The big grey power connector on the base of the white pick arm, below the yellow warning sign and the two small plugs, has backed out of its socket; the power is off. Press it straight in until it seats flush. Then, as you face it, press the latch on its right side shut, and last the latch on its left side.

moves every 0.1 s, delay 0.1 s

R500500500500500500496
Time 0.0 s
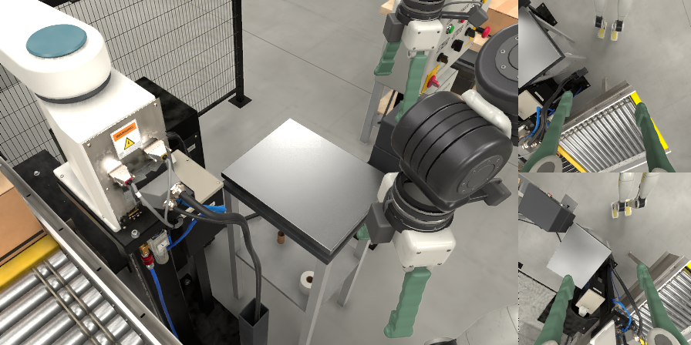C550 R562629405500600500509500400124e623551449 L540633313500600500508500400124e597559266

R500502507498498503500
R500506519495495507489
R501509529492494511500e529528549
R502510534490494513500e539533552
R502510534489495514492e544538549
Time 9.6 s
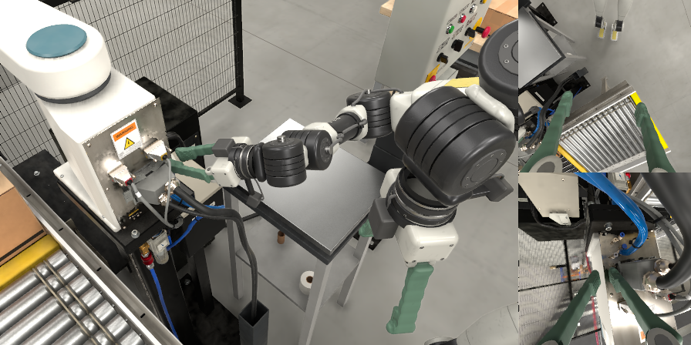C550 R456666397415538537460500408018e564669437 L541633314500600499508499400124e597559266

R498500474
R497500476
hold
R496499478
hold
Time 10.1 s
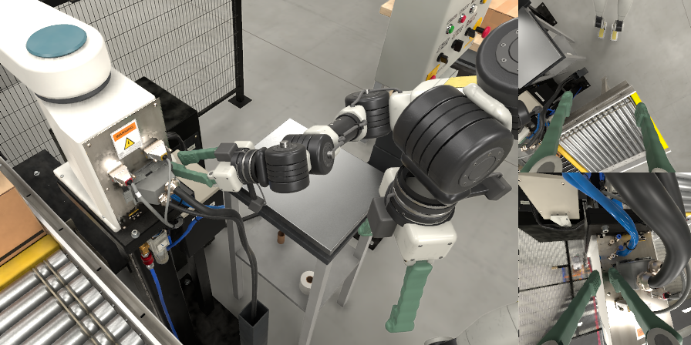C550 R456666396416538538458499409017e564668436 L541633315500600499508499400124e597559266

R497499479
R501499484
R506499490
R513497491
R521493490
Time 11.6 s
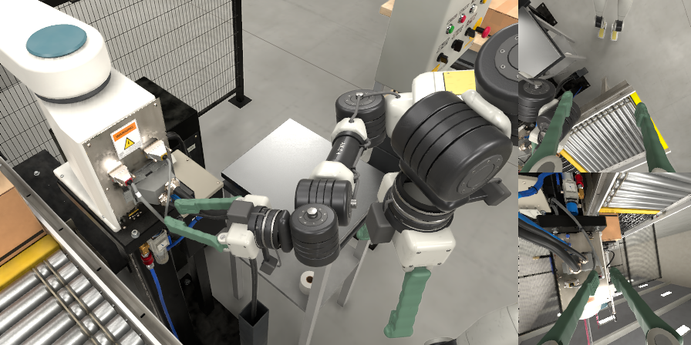C550 R458657352408524532467500405034e553652412 L540633313500600500508500400124e597559266

R465511463501497503540
R461512475500498502540
R456514496500498501540
R453514514500499500540
R457512528499499500534
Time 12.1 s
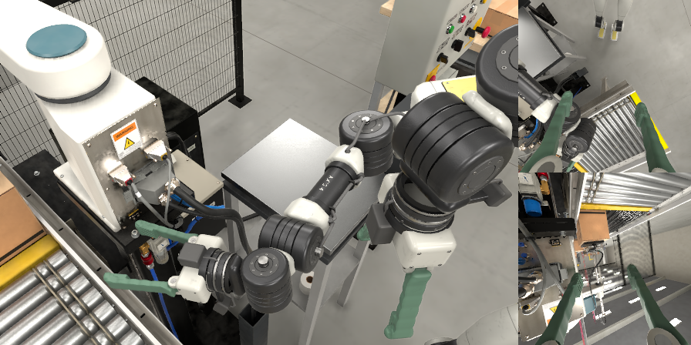C550 R439663342407520530469501405098e552650395 L540633313500600500508500400124e597559266

R465510530e499498503
R476506526
R486502518
R495501513500502500500
R501501511500505500500
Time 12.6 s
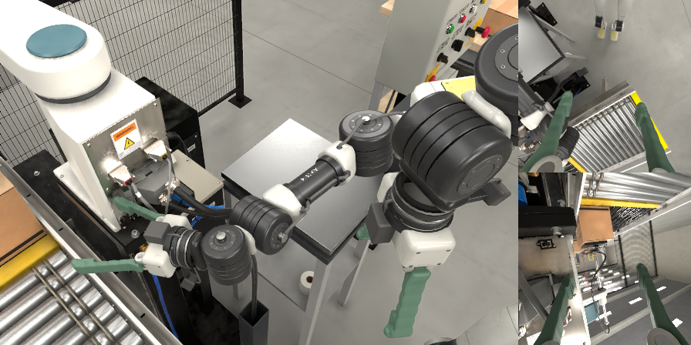C550 R425666354407521530469500405124e552649394 L540633313500600500508500400124e597559266

R505500510500507500500
R508501513500508499500
R511501515500508499500
R514500515500508500500
R515500515500508500500
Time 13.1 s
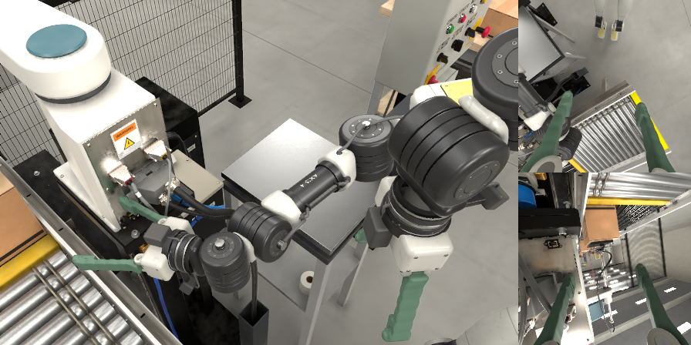C550 R426666355409521537462500407120e552649392 L539634312500600500508500400124e597559266

R517500513500508500500
R518500513
hold
R517500513
hold
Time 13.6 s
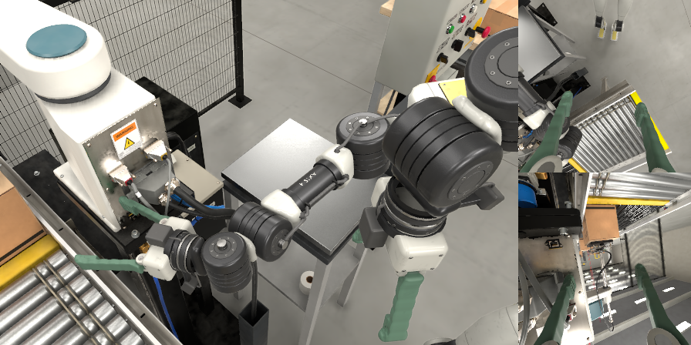C550 R427666355409520536464501407119e552649394 L538634312500600500508500400124e597559266

R515500513
R512500507499506499500
R510499500499501499500
R510498492499498500500
R511497484499497500500
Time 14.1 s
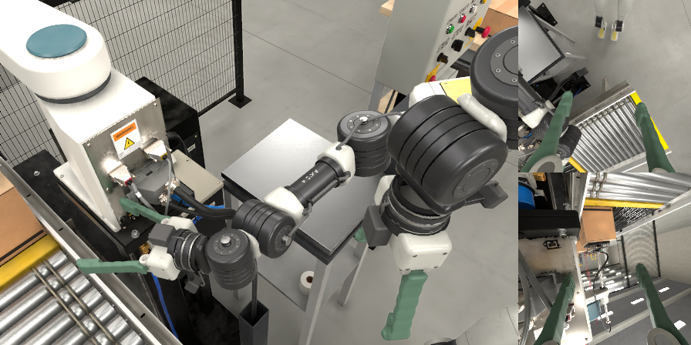C550 R428666353407521530469500405123e552650397 L540634313500600500508500400124e597559266

R517494475
R521492468
R525489466500501500500
R528487470
R526488477
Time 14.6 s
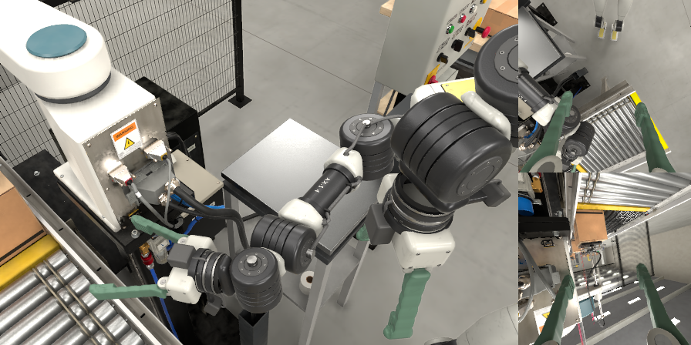C550 R440661337407521529471500404124e552649392 L540634313500600500508500400124e597559266

R520491483
R510496491
hold
hold
hold
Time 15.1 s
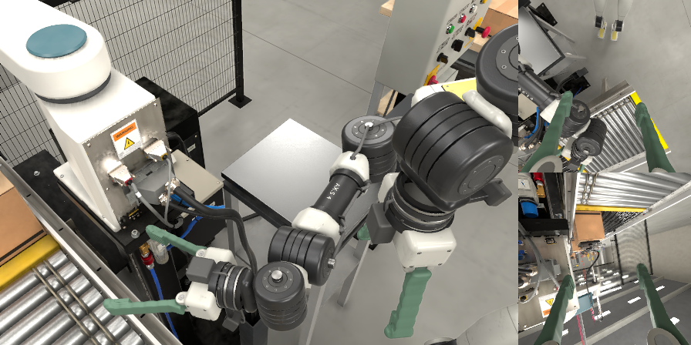C550 R445659333407521529470500405124e552649390 L540633313500600500508500400124e597559266

hold
hold
hold
hold
hold
hold
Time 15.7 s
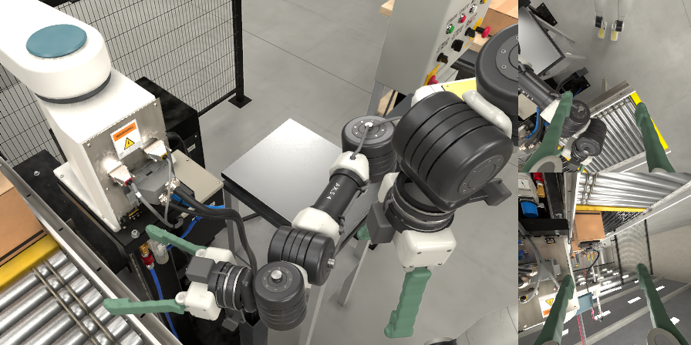C550 R445659333407521529470500405124e552649390 L540633313500600500508500400124e597559266

hold
hold
hold
hold
hold
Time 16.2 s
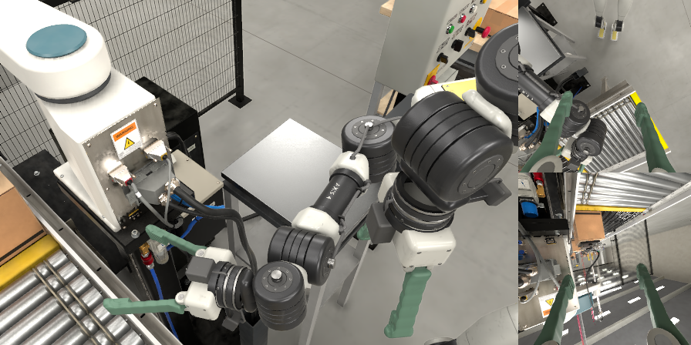C550 R445659333407521529470500405124e552649390 L540633313500600500508500400124e597559266

hold
hold
hold
hold
hold
